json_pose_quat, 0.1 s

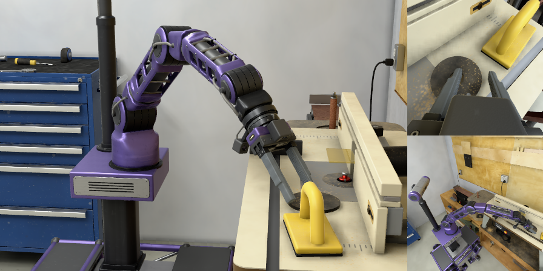R 471 -668 1050, 48 -53 -70, -74 -67 1, 46. Camera 423 -1796 1470, -11 96 -27, 99 11 0
{"arm": {"position": [0.471, -0.668, 1.050], "rotation": [0.160, 0.844, -0.371, 0.352], "gripper": 0.046}}

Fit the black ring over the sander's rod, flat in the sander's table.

{"arm": {"position": [0.471, -0.667, 1.048]}}
